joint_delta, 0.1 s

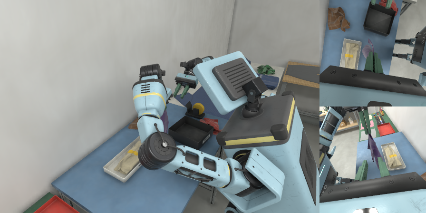R joints 141 41 -83 99 139 -55 -34, 482 -24 327, -1 86 -50, 100 1 0, 30. L joints 150 38 -82 88 128 -94 -30, 479 129 333, -1 -42 -91, -100 3 0, 2. Torso joints 362. Base. Camera 37 838 821, 47 -72 -50, -84 -54 -1

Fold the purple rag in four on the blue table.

R503502494507500520508500 L503500498499499502512501 B500500500
